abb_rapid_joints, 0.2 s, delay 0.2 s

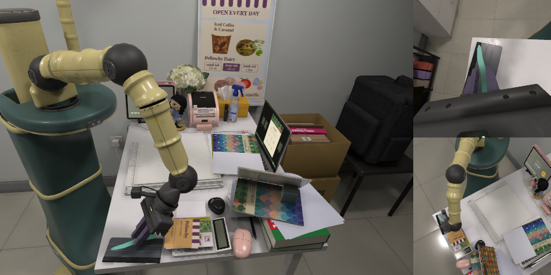R joints -4 69 0 85 -39 55 -28, 543 -88 47, -29 -55 -79, -89 46 1, 17. Torso joints 724. Camera 933 -326 670, -49 68 -55, 79 61 5
MoveAbsJ [-3.9,69.3,-0.5,84.6,-39.3,55.4,-28.0], vmax, fine, tool0;
g_MoveTo 17.2;
Set_torso [723.7];

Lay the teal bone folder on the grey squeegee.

MoveAbsJ [-4.0,71.1,-0.7,83.6,-39.4,54.7,-27.5], vmax, fine, tool0;
g_MoveTo 12.4;
